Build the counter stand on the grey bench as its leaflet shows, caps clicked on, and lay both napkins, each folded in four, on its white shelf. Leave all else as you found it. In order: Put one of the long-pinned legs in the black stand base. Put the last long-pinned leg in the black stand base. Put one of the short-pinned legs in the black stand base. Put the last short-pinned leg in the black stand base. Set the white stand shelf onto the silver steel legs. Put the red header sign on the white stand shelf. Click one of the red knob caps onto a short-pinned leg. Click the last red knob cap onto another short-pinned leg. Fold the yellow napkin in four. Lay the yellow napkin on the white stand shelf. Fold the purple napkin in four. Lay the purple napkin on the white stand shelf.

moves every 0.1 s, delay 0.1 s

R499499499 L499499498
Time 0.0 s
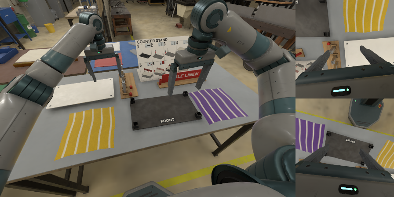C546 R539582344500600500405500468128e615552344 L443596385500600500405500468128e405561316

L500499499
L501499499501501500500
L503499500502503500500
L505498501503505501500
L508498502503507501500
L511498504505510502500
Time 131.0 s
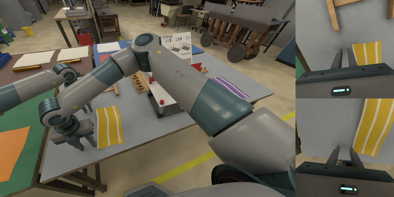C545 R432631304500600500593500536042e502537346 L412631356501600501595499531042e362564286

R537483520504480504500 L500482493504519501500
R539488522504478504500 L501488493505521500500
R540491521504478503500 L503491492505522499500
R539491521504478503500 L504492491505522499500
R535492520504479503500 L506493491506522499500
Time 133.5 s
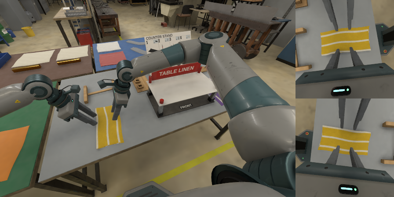C545 R455623341465593488467500594042e561543361 L433623333535593513535500406042e349568266

R501499499
hold
hold
hold
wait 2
R501510499 L504509501
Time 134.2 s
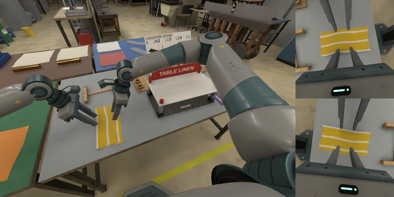C545 R455623341465593487466500594042e561543362 L433623333535593513534500406042e349568266

R502520499500501500500e499512501 L508520502500501500500
R502530499e496517501 L510529503
R501531499500502501500 L511531503500502500500
R501526499 L507526502
R501518499 L504519500
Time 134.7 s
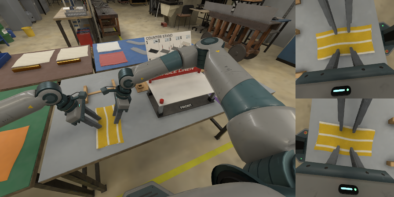C545 R455634341465593487468501595042e560548362 L436633334536593512532499405042e351573267

R501508499
R502504499
L501504499
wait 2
R501503499500500499500 L501503499
R501503499500500499490 L501502499500500501490
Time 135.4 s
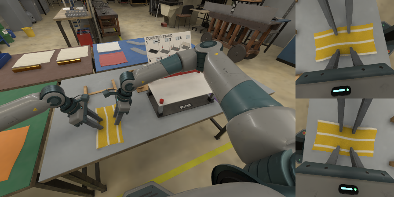C545 R455636341464592488468500595042e560551362 L436636335536593512532500405042e351576268

R501503499500500499490 L501502499500500501490
R502503499500500499490 L501503499500500500490
R502503499500500500490
R501502499500500500490 L500502499500500500490
R501503499500500500490 L500502499500500501490
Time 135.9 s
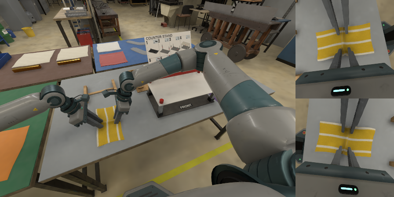C545 R455636341464593488468500595015e560551362 L436636335536593512532500405016e351576268

R501503500500500499493 L500503499500500501492
R501503499500500499493
L500502499
hold
R502503500 L500503499
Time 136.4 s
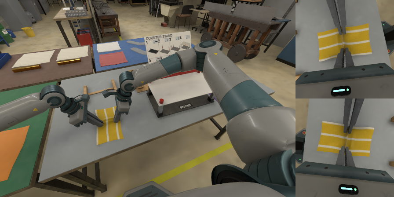C545 R455636341464593488468500595005e559551362 L436636335535593512532500405008e351576268

L500502499
R501502500 L500501499
R501501500
R501500500 L500500499
hold
R502500500500500500495
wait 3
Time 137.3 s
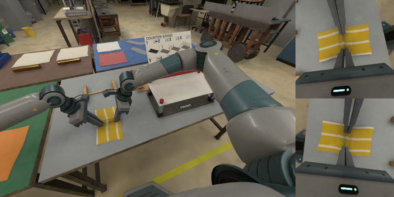C545 R455636341464593488468500595003e560551362 L436636335535593512532500405007e351575268

hold
hold
L500499499
hold
L501498499
L501499499
L501499499500500500495
hold
R501500499
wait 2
R504489499 L502489499
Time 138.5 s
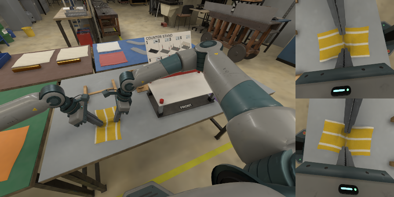C545 R455636341464593488468500595003e560551362 L437635335536593512532500405003e351575268

R506477499 L505477499
R509461500 L508461499e502479511
R511450499 L511451499e503474514
R513444500 L512444499e504469516
R515443500e516465494 L514443499
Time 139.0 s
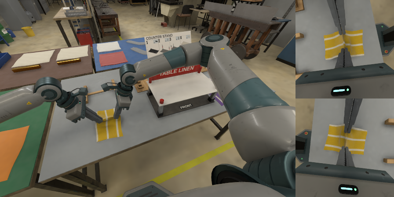C545 R458622341464593488468500595003e565541361 L439622335536593513532501405003e352567272

R518444500 L518444500
R522444501 L522445501
R529447502 L529447503
R535450504 L535450504
R542454505 L542454505
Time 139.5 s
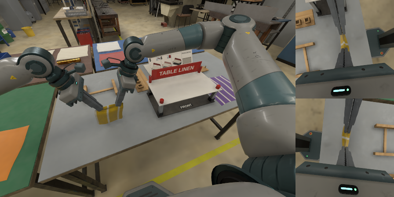C545 R465600342464593488469500595003e574529358 L447600335536593512532500405003e356556279

R547458505e545484484 L547458505
R551461506e548488482 L551461506
R553464506e549491480 L553464506
R556468505e550497478 L556468505
R558473503e549501476 L558473503
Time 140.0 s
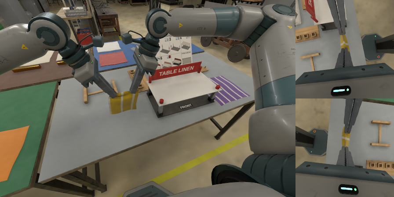C545 R485582344464593488468500595003e594523351 L467582338535593512532500405003e370543295

R560478500e551504473 L560479500
R562484497e550509471 L561484497
R562490494e551512468 L562490494
R563497491e550517465 L562497491
R562503488e548520463 L561503488
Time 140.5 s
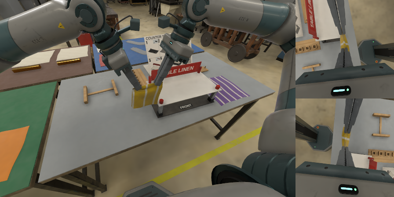C545 R512573345464592488469500595003e618526338 L493573339535593512532500405003e391533309

R561508486e547523460 L560509486
R560511484 L560512484
R560513484 L560514483
R560514484 L559514483
R558514484 L557514484
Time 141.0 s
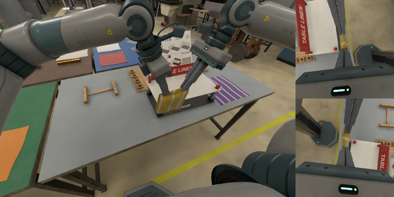C545 R541577339464592488468500595003e643539314 L523577333535593512532500405003e419530319

R549512486 L548512486
R537508488 L537509489
R521504493 L521505493
R509501496
hold
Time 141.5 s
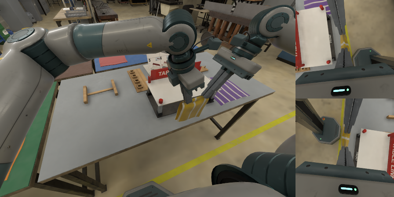C545 R558581335464592488468500595003e651546301 L540581329535593512532500405003e432531321

hold
hold
hold
hold
hold
